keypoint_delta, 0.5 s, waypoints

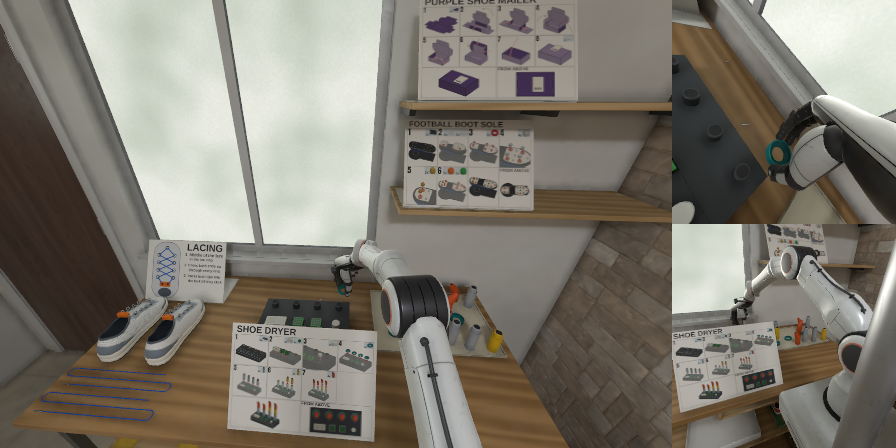R 34 732 818, 0 100 -1, -36 1 93, 48, tips 21 29 177, 34 98 178, 9 99 178, -14 59 81, -31 59 73. Base. Camera 853, 0 46 89, 100 0 0

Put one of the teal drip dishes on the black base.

R352482487495501515506500489t501514498i499493499m500494498r499502498l500501499 B500500500
